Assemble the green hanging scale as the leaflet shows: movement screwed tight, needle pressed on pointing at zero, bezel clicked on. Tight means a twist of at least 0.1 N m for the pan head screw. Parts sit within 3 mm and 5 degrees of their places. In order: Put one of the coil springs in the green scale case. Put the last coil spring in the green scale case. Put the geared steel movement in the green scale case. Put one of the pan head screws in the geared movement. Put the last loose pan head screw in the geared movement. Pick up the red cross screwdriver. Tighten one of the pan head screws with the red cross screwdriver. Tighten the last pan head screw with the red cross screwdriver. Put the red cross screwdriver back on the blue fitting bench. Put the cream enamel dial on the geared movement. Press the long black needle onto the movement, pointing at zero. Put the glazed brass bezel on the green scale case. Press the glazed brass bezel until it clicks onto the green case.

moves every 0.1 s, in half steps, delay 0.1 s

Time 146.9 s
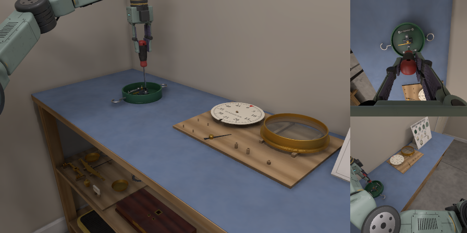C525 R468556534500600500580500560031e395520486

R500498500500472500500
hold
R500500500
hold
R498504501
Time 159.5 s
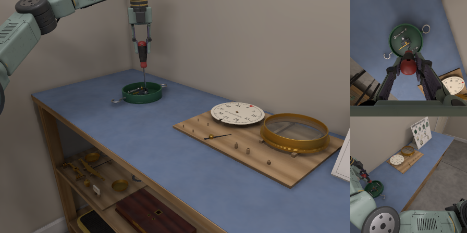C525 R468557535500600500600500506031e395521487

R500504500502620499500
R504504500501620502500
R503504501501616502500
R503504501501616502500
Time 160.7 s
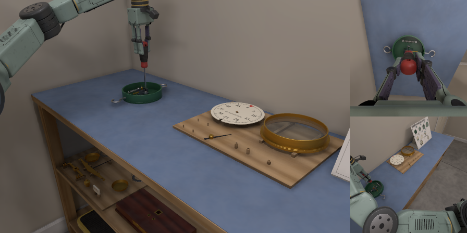C525 R469557534500600500426500433031e397525488

R498504501500618500500
R499504503500618500500
R496504500502618499500
R496504500502618499500
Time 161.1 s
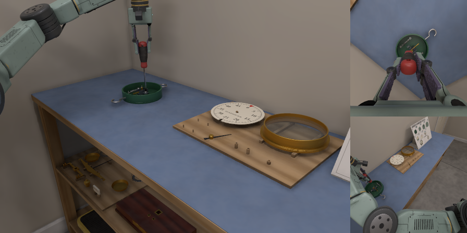C525 R468557534500600500400500508031e397527489

R497504502502610499500
R501504502501572502500
hold
hold
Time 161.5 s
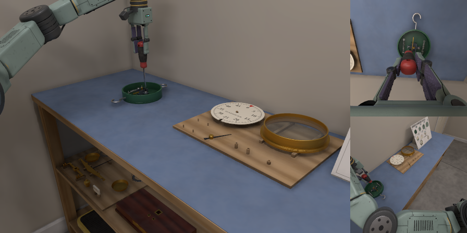C525 R468558534500600500430500571031e396527489

hold
R501498502
R498494501502494499500
R500494500502456499500
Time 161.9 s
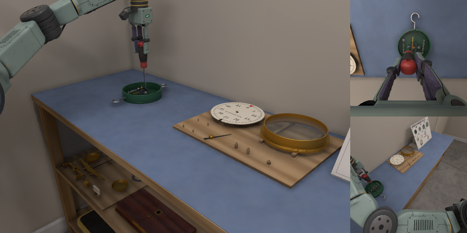C525 R468558534500600500431500573031e396527489

R503496501502412499500
R503498501500390500500
R501500502499384498500
R499500503499384498500e500502500
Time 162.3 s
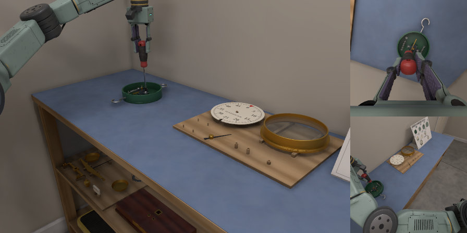C525 R468557534500600501405500530031e396526488

R503500501500384500500
R503500501500384500500
R501498502500384500500
R500498500502384499500
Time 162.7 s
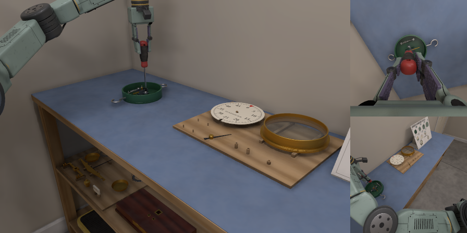C525 R469557534500600500413500451031e397526488

R502500503500382500500
R501502502500384500500
R498500504499384498500
R498498501502384499500
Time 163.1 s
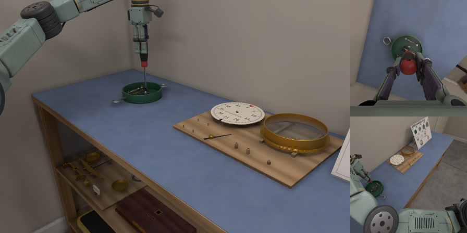C525 R469557535500600500476500403031e397525488

R497498499502384499500
R498500501500384500500
R498500501500382500500
R498500501500384500500
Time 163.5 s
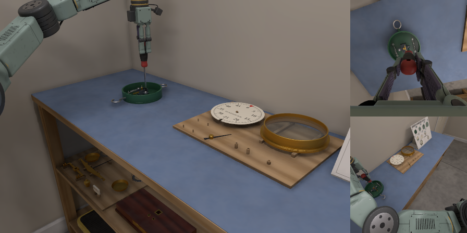C525 R468557535500600501555500416031e396523487

R497500499500386500500
R497500502500384500500
R498500501500382500500
R498500501500384500500
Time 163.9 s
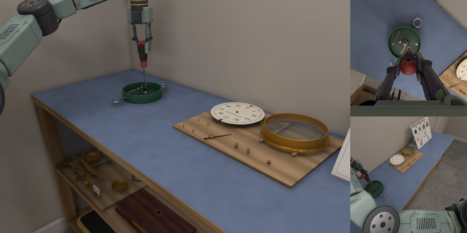C525 R468557535500600500599500483031e396521487

R496500498502384499500
R496500498502384499500e491496501
R501500497501392502500
R502504499500430500500
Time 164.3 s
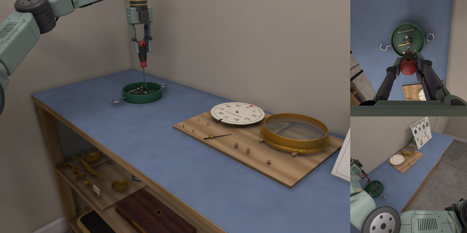C525 R467557535501600500580499560031e394520486

R503506498501478502500
R498506501502540499500
R500506504500588500500
R500504504500610500500
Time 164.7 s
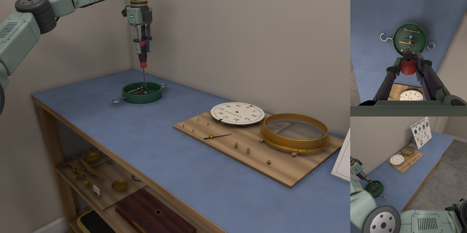C525 R468558534500600500567500575031e395520486

R504504502501618502500
R502504499503616501500
R502504503500616500500
R502504503500616500500
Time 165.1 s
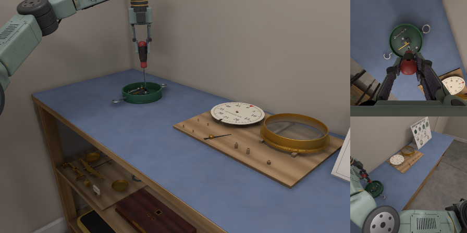C525 R468558535500600501600500505031e395522487

R502504503500618500500
R500504500502618499500
R501504502500618500500
R504504500501616502500
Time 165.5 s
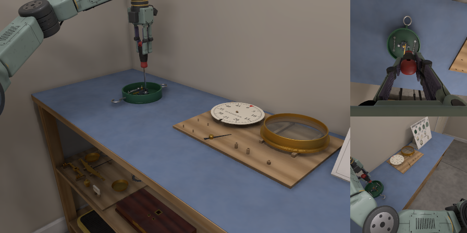C525 R468558535500600500572500430031e396524488

R504504500501618502500
R499504498502616499500
R500504500500618500500
R500504500500616500500
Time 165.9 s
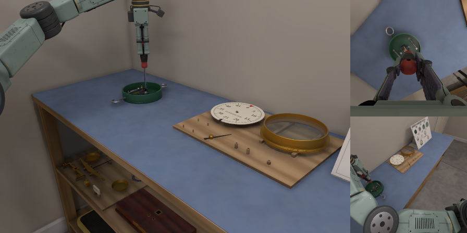C525 R469558534500600500498500400031e396525488

R502504499501618502500
R500504500500618500500
R498504501500616500500
R498504501500616500500
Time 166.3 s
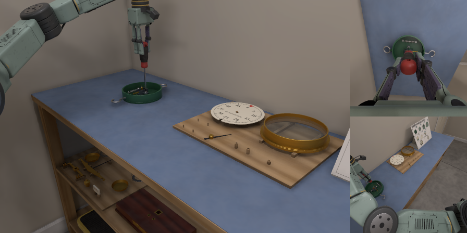C525 R469558534500600500426500433031e397526488

R497504499502618499500
R497504499502618499500
R499504503500616500500
R501504502501618502500
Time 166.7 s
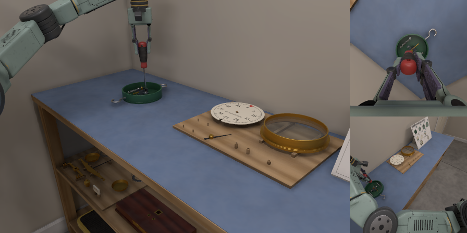C525 R468558534500600500400500508031e396527489

R499504498503608501500
R497504499502572499500
hold
hold
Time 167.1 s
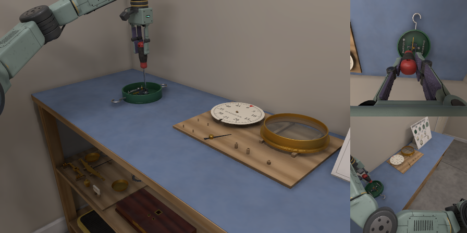C525 R468558534500600501429499571031e395528489

R501504502
hold
R501498502
R501494502500494500500
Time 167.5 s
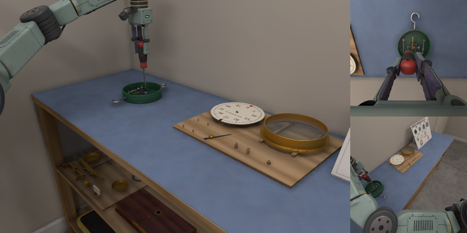C525 R468558534500600500431500573031e396528489

R500494500502456499500
R502496499502412499500
R503500501500388500500
R502500499499386498500
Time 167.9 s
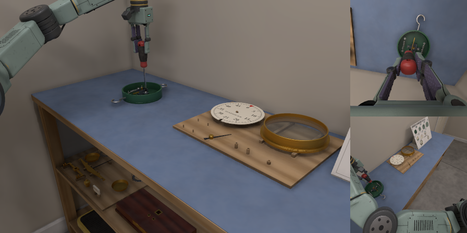C525 R468557534500600501412500548031e396527489

R501500502499384498500
R501498502500386500500
R504498502500384500500
R504500502500384500500
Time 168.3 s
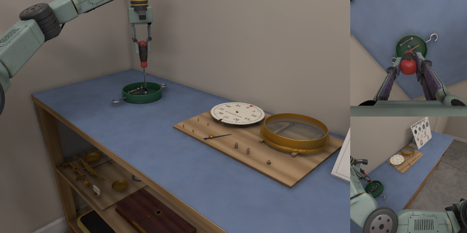C525 R468557534500600500405500470031e396526488

R502500503500386500500
R501500502500384500500e499502498
R500500500502384499500
R497500499502386499500
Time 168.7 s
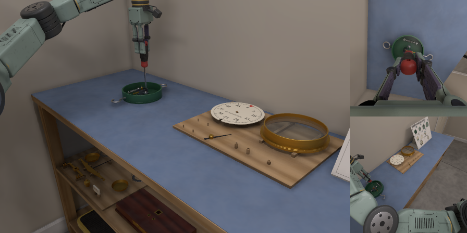C525 R469557535500600500458500409031e397525488

R495500503499384498500
R496500505499386498500
R499498503500382500500
R501498502501386502500
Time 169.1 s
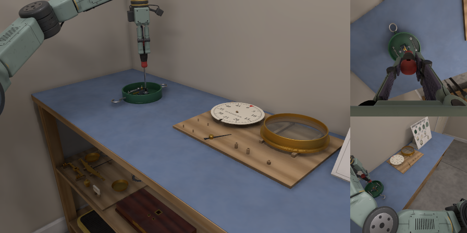C525 R468557535501600500537500407031e396524488

R501500502501384502500
R498500501500382500500
R496500498502384499500
R494500499502386499500
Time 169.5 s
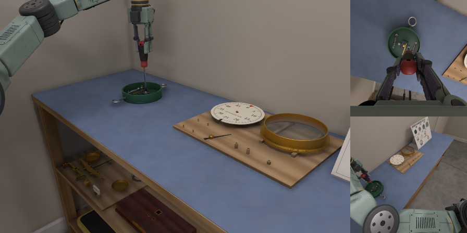C525 R468557535500600500593500464031e397522487

R494500499502384499500
R499500498500382500500
R499500498500384500500
R499502498500392500500
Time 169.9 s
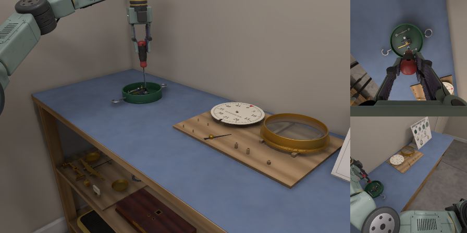C525 R467557535500600500590499543031e395520487

R498504501500428500500
R503506501501480502500
R501506502501540502500
R500506500503588501500
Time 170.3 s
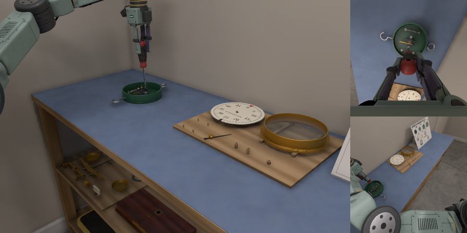C525 R467558535500600500558500581031e395519486

R499504503502612499500
R500504504500618500500
R502504503501618502500
R504504502501616502500
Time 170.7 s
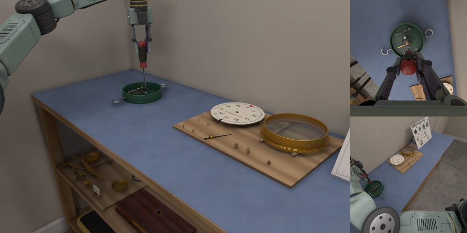C525 R468558535500600500597500525031e395521487

R504504502501616502500
R502504503500618500500
R502504503500618500500
R503504501500620500500
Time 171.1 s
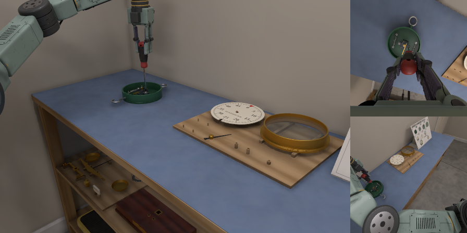C525 R468558535500600500585500447031e396523487

R500504500502618499500
R499504498502618499500
R501504502500616500500
R504504500501618502500
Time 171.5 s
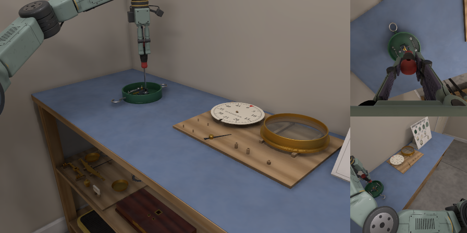C525 R468558535500600500519500402031e396524488

R501504497503618501500
R499504498502616499500
R498504501500618500500
R498504501500618500500
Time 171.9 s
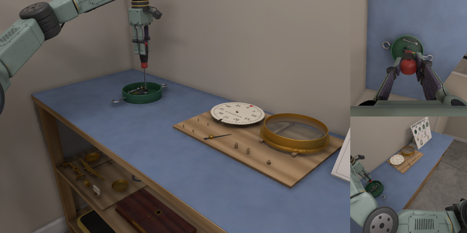C525 R469558534500600500441500419031e396526488

R498504497503618501500
R497504499502618499500
R498504504500616500500
R498504504500618500500
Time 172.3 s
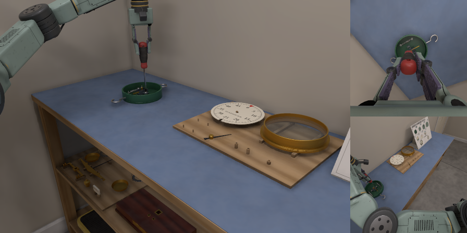C525 R468558534500600501401500488031e395527489

R501504502501618502500e495494496
R499504498503612501500
R497504502502572499500
R499504503500530500500
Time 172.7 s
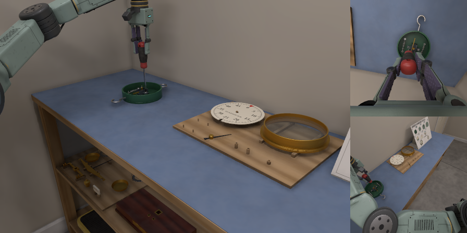C525 R468558534500600500422500563031e396526489

hold
hold
R501498502
R500494500502494499500
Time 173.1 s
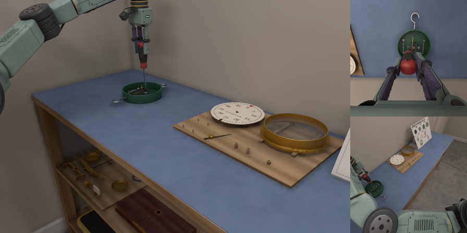C525 R468558534500600500431500573031e396526489

R500494500502460499500
R500496500502422499500
R501498502499400498500
R501500502499396498500
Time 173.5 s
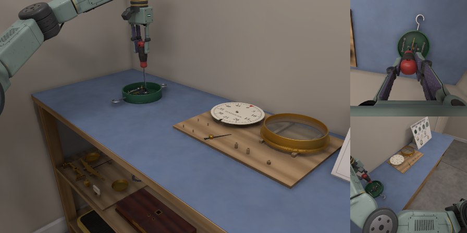C525 R468557534500600501414500551031e395525488

R504500500500396500500
R502500499500394500500
R503500501500394500500
R501500502500396500500
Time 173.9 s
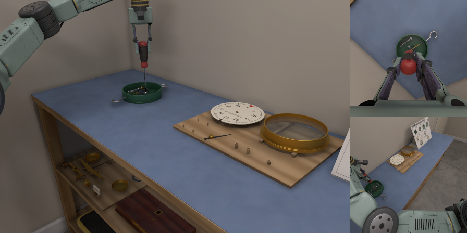C525 R469557534500600500402500480031e396524488

R502498503500396500500
R502498503500394500500
R501500502500396500500
R499502498502394499500
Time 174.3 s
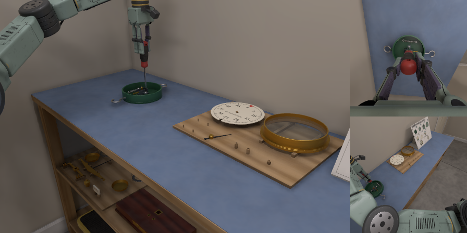C525 R469557535500600500442500419031e397523487

R497500499502394499500
R500500504500396500500
R498500504499396498500
R499500503500394500500
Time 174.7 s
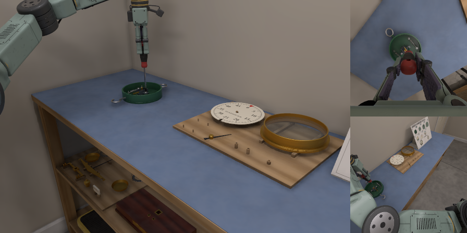C525 R469557535500600500512500401031e396521487

R496500500502394499500
R498500504500404500500
R498504504500436500500
R503506501501480502500
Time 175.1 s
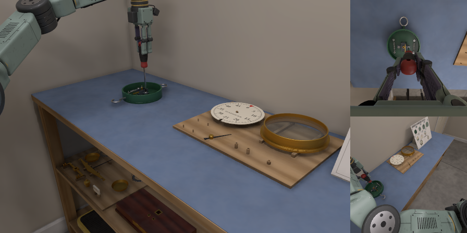C525 R468558535500600500575500434031e396520486

R502506499503538501500
R502506496503584501500
R501504502500604500500
R501504502500608500500
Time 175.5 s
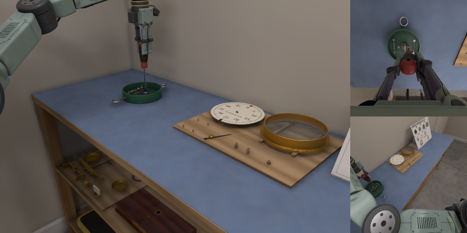C525 R468558535500600500563500422031e396520486

R500504500500612500500
R499504498502614499500
R501504502500610500500
R502504499501612502500
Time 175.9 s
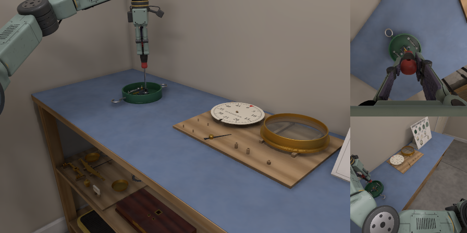C525 R469558534501600500492500400031e396522487

R501504497503612501500
R497504499502612499500
R498504501500612500500
R499504498503604501500
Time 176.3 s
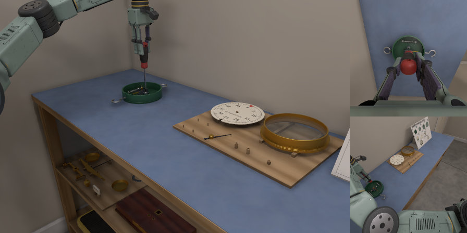C525 R469558534500600500424500434031e396524488

R502504499503568501500
R498504501502532499500
hold
hold
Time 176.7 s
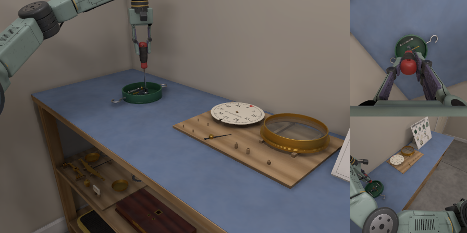C525 R468558534500600500403500477031e396525488

R502492503500494500500
R502478503500482500500
R502458499503460501500
R497446499503440501500
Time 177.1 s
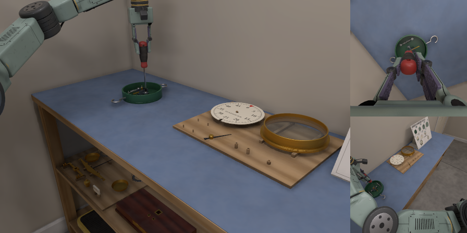C525 R469557534500600499404500472031e397524488

R495456508500422500500
R495472510500408500500
R493484512500400500500
R491484508502398499500
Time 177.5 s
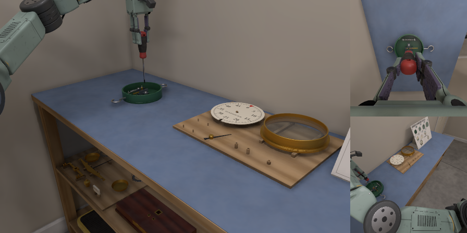C525 R468548535500600500431500428031e400519485

R491484513500396500500
R491486513500398500500
R491488513500396500500
R488490510502398499500
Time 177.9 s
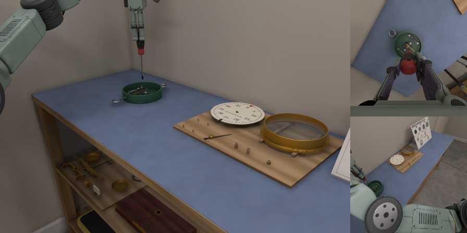C525 R466545538500600500497500400031e401517484

R489494512500396500500
R490498511500398500500
R490504511500398500500
R488506508502398499500
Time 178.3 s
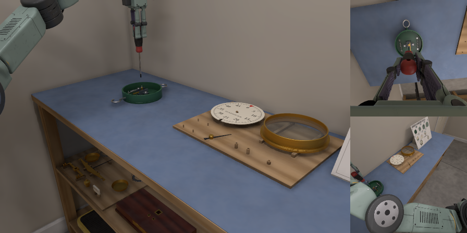C525 R464544540500600500565500424031e402515483

R488510510500396500500
R489512509500398500500
R492514510500396500500
R491514508500398500500
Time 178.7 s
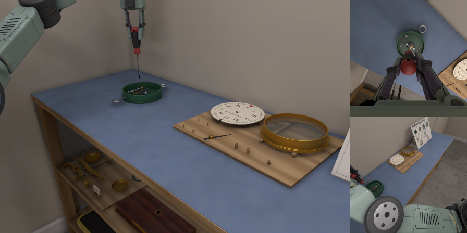C525 R462546542500600500599500487031e400515483

R487514509499398498500
R491518508500406500500
R492526505500430500500
R498532501500462500500
